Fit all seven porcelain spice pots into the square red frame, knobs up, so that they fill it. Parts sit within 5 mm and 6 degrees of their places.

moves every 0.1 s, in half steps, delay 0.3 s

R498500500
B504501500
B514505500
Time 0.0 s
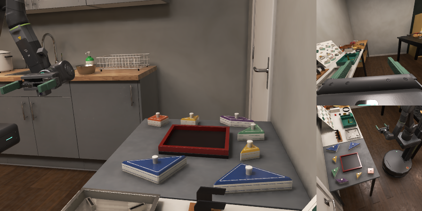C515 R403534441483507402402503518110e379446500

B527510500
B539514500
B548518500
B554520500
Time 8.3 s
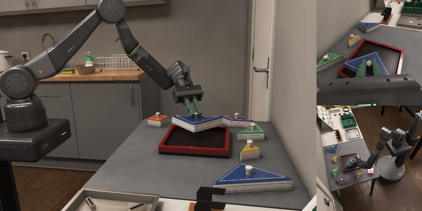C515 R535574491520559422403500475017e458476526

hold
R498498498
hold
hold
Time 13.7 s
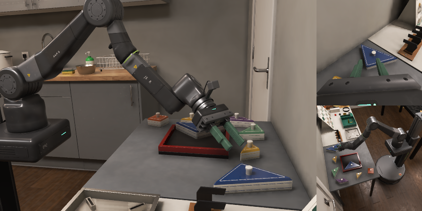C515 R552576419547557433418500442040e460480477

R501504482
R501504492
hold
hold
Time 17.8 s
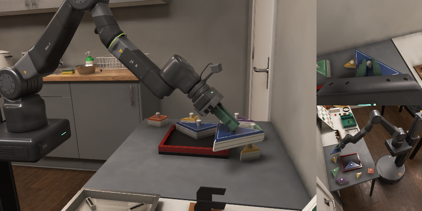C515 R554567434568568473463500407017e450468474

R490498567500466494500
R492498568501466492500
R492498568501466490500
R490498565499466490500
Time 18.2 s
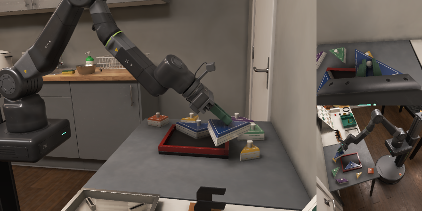C515 R553567447573568491485503401017e448465477

R492496564497466488500
R492500562499468488500
R492508556499474490500
R493514548498480494500
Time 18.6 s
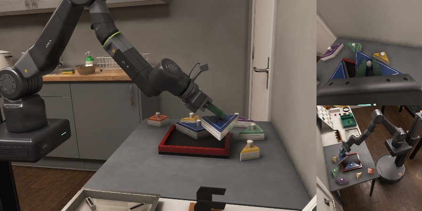C515 R552567461577563510510503401017e448464479

R494518536498484496500
R494518524500488498500
R495516514
R498512506500496500500
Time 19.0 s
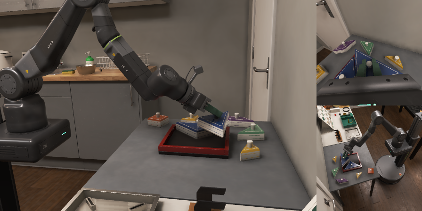C515 R551569474578557526532500405017e450466481

hold
R498498500500498500500
hold
hold
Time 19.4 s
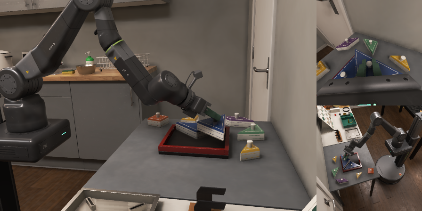C515 R550573477577557530536500407017e452469480

hold
R498500500
R498504500
R498508500
R498508500
R498510502
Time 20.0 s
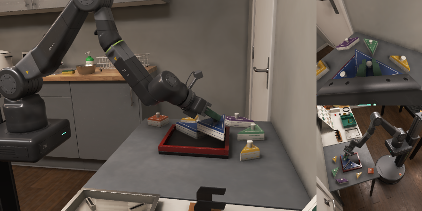C515 R550573477576557530537500407017e452469480

R498510502
R498508500
R496508500
R496508500
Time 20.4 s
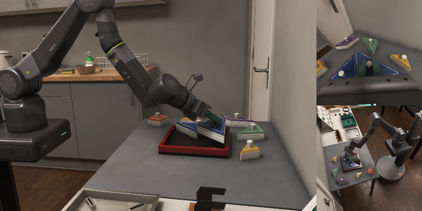C515 R550576477576557530537500407017e454470480

R498508502
R500508502
R500508502
R500508502
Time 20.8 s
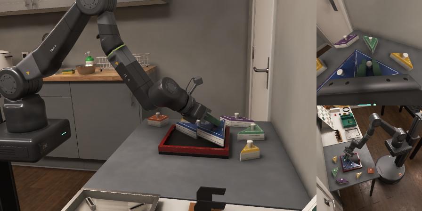C515 R550578477576557530537500407017e455472480

R500508502
R500508502
R500506502
R500506502500500500523
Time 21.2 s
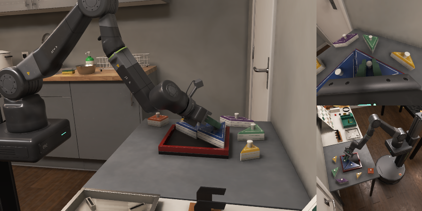C515 R551581477576557530537500407017e456474480

hold
hold
hold
hold
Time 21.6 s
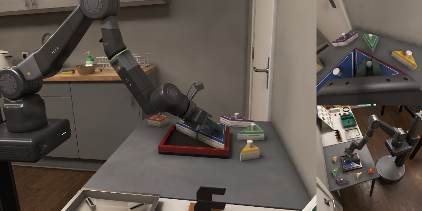C515 R551583477576557530537500407017e457475480

hold
hold
hold
R508482503500498500500
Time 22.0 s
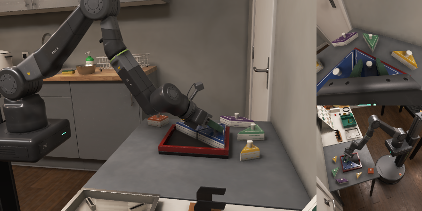C515 R551583477576557530537500407040e457475480

R522462505500494500500
R545442513500490498500
R565434518500486498500
R581446523500482498500
R587470524500478500500
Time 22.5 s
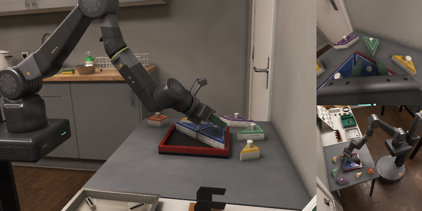C515 R555578478575557533540500408040e457474479

R581502523500478502500
R567524518500480502500
R549536515500482500500
R533538512500486500500
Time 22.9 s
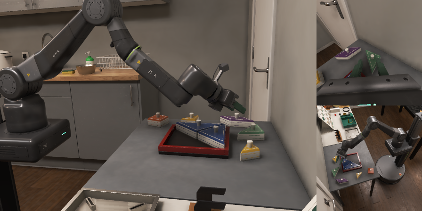C515 R573569483570557543552500415040e459480477

R518532507
R508522505
hold
R498502502
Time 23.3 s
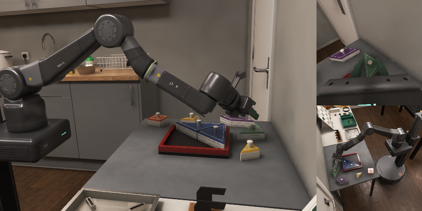C515 R583577486564558550562500421040e467496474

hold
hold
hold
R502506502
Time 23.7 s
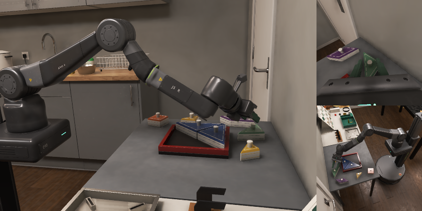C515 R583579486564558550562500421040e469499474

R506512506
R509520509
R511520511
R509522509
R505516508500500498490
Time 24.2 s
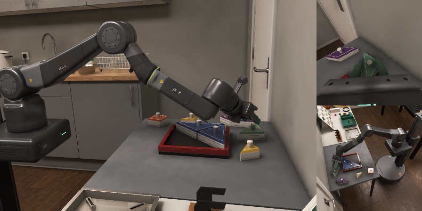C515 R585581487564558550562500421040e469501474

R504510506
R502506504
hold
hold
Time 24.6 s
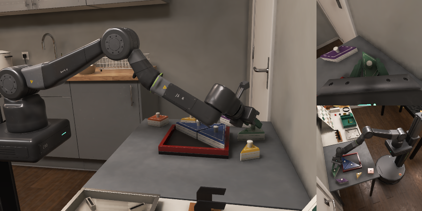C515 R587585489564558550562500421040e471506475

R498496500500500500470
hold
hold
hold
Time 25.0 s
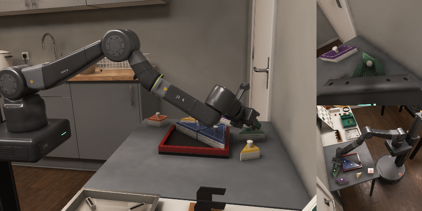C515 R587586489564558550562500421030e472507475

R496494500
R492482499500504500500
R486464497500510500500
R476442494500516500500
R466424492500522502500
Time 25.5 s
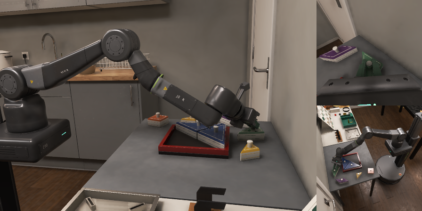C515 R587586489564558550561500421017e472507475

R459418489498528506500
R453426487497532508500
R451446487499532508500
R451470485497534510500
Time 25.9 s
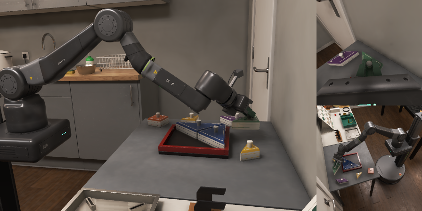C515 R583575487569558543552500415017e467492478

R453488485497534510500
R451494487497534510500
R451498487495534510500
R451498487495534508500
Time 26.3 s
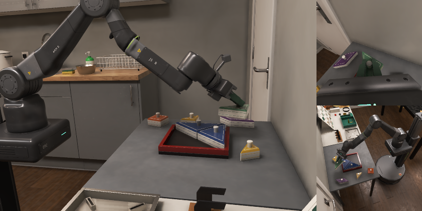C515 R573563484574563524530502405017e457473483

R451500487496534506500
R449502485496534506500
R449500487496534504500e479478513
R449500485496534502500
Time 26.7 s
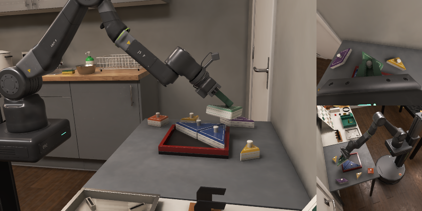C515 R561563481573569501501500400017e450464489

R449500485496532500500
R449500487496532498500
R449498485494534496500
R449498485494534494500
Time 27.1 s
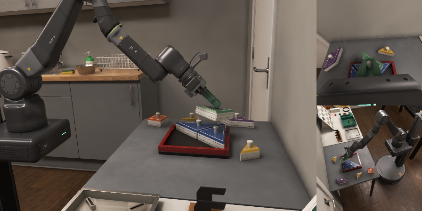C515 R551563477569570481476497403017e446459493

R449498487496534494500
R449498485497534492500
R451500487497534492500
R451500487497534490500
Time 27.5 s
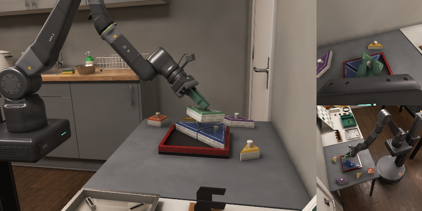C515 R540563474564566461452495412017e443456497

R449498487497534490500
R449498485499534490500
R451506487499532492500
R453518487498530494500
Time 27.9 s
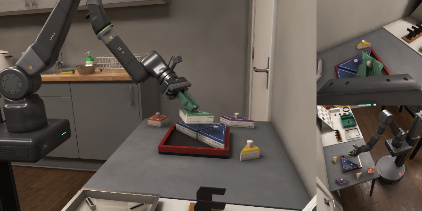C515 R529563471556561444431497427017e442455501

R459532489498526498500
R463540490498522500500
R470542492500518500500
R480540495500514500500
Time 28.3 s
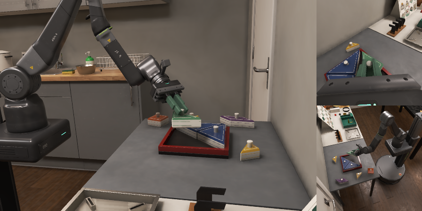C515 R520565469547558433418500443017e442455505

R488532497500508500500
R494522500500504500500
R496510500
hold
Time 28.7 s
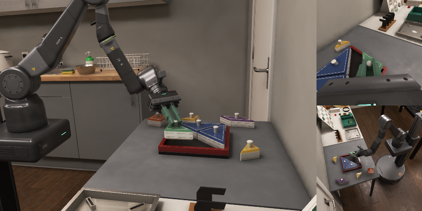C515 R514574467537558427411500455017e448461507

hold
hold
hold
hold
R498498498
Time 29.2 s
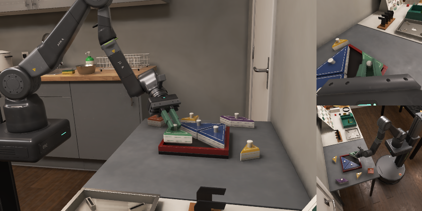C515 R514577467535558426410500457017e450463507

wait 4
R498502500
R498506500
R498508500
R498508500
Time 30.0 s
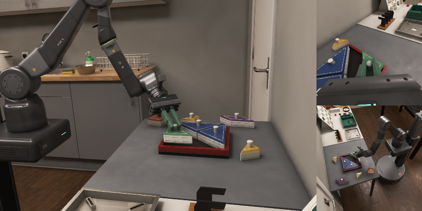C515 R514577467535558426410500457017e450463507

R498510498
R496510498
R494510498
R494508498
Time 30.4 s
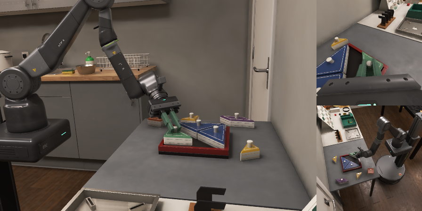C515 R514579467535558426410500457017e452465507

R496508498
R496508500
R498506500500500500523
hold
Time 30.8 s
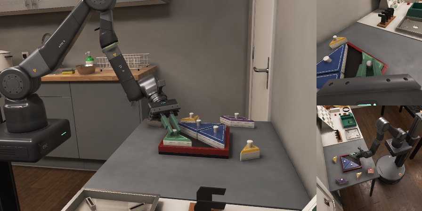C515 R513582466535558426410500457017e453466506

hold
hold
hold
hold
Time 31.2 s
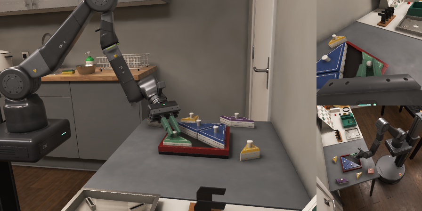C515 R513583466535558426410500457017e454467506

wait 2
R498480502
R499460508500498500500
R504442528500490500500
R513436551500480500500
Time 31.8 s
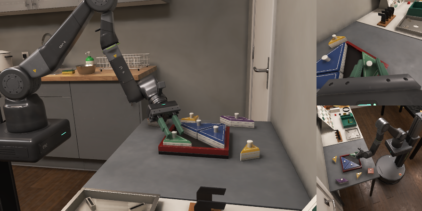C515 R513583466535558426410500457040e454467506

R519446573500474498500
R526466592500468500500
R529484604500464502500
R531494608502464500500
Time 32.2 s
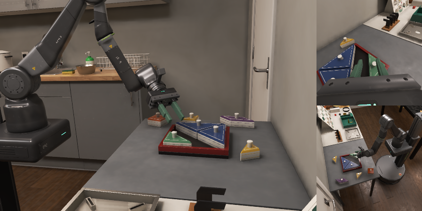C515 R515571474543558430415500448040e447459509

R529498610502464500500
R529498608502462500500
R529500606502462500500
R528506602500464500500
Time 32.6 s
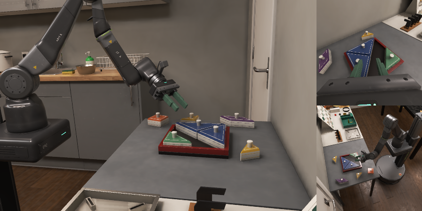C515 R522568497559558444431500428040e442456517

R524516590500468500500
R519528577502474500500
R514534557502482500500
R510536539502488500500
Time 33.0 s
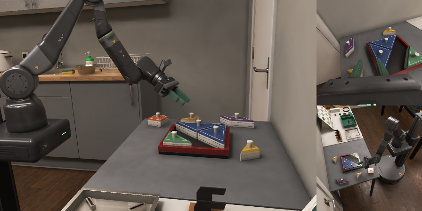C515 R528569520571558462453499412040e442457523

R505530520500492500500
R499522508500494500500
R498510502
hold
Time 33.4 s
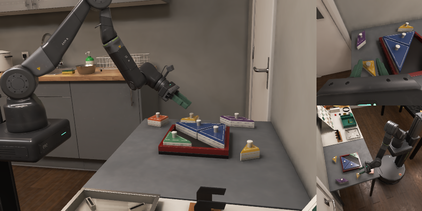C515 R532577531575559471464500407040e446463527

hold
hold
R502504496
R506512494
R510520495
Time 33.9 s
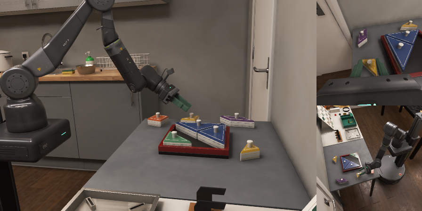C515 R532579532576559472466500406040e448465527

R512522495
R512520493
R510516493500500500490
R506510496
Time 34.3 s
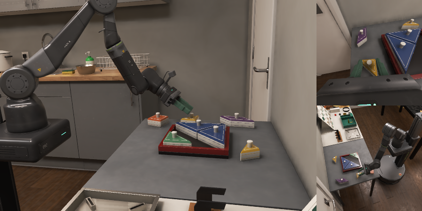C515 R534582531576559472466500406040e450467527

R502504498
hold
R498498498
R498500498500500498470
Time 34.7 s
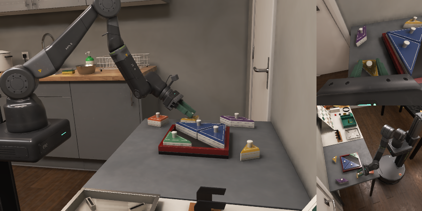C515 R536586531576559472466500406040e454471527

hold
hold
hold
R496496498
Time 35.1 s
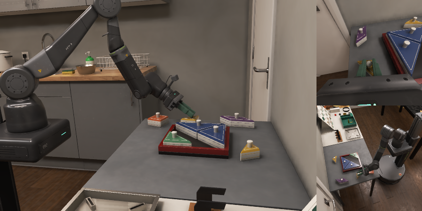C515 R536586530576558472466500406017e454471527

R494484496500498500500
R493464490500496502500
R489442481497490508500
R484426473495484516500
R478420465497478520500
R476424462499474522500
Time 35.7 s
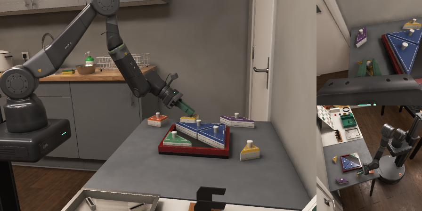C515 R536583530576559473467499405016e452468525

R476444460500470524500
R478464463505468522500
R478484463509468519500
R476494462511470513500
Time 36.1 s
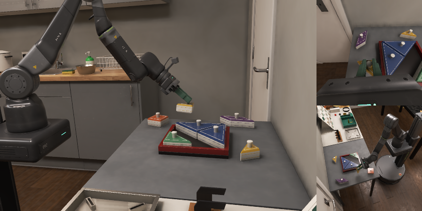C515 R532567523571569483483494402016e439453515

R480498469512474507500e491492479
R484498475510478501500
R481502477510480497500
R480500469511476491500
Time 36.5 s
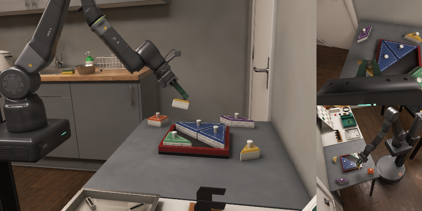C515 R527562515562578503507499400016e432448506

R478498467511472485500
R478498465507470478500
R480498465504472474500
R482496467500478474500
